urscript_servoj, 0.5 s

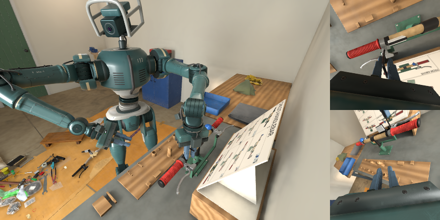R joints 111 61 -147 127 -128 -7 48, 380 -113 198, 30 81 -50, 74 -53 -41, 17. L joints 91 11 -97 55 -85 86 -147, 586 75 215, 0 1 -100, 19 98 1, 15. Torso joints 494. Base. Camera 915 -209 656, -77 41 -49, 47 88 0
servoj([1.9299, 1.0593, -2.5615, 2.2174, -2.2300, -0.1255, 0.8353]) # right
rq_move(216) # right
servoj([1.5911, 0.1842, -1.6926, 0.9575, -1.4885, 1.4938, -2.5650]) # left
rq_move(221) # left
set_torso([0.494])
set_base([0.000, 0.000, 0.0000])

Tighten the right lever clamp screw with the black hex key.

servoj([1.9324, 1.0577, -2.5647, 2.2159, -2.2305, -0.1285, 0.8371]) # right
rq_move(215) # right
servoj([1.5876, 0.1729, -1.6946, 0.9452, -1.4822, 1.4983, -2.3942]) # left
rq_move(254) # left
set_base([0.000, 0.000, -0.0003])
